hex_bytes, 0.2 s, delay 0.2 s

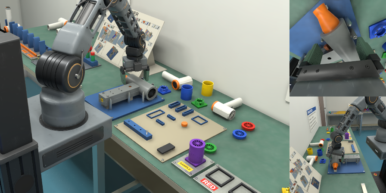R -15 715 1476, 3 100 2, 94 -3 33, 94. Base. Camera 787, 2 48 88, 100 -4 0

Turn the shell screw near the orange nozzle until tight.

84C80C77D800800800037800800800
